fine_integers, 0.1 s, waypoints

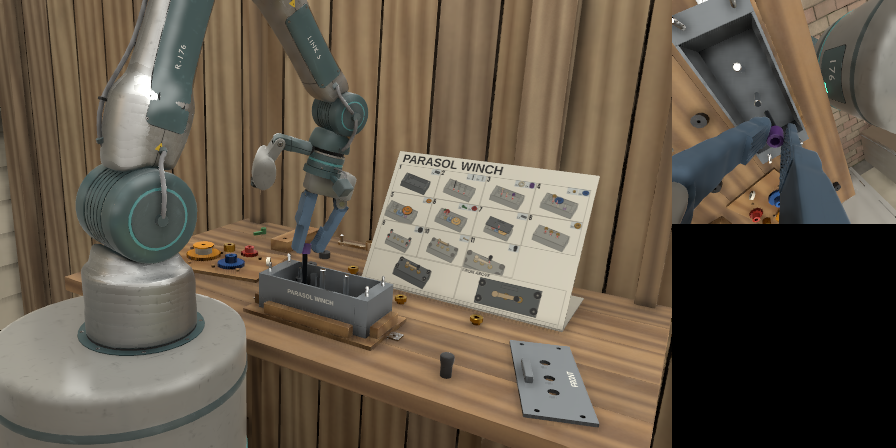R 359 22 132, -22 13 -97, -85 47 25, 18. Base. Camera -350 -740 465, 70 67 -27, 70 -72 4
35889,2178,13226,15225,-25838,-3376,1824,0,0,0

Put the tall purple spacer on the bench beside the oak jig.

35895,2175,11954,15275,-25764,-3347,1529,-4,-29,-2
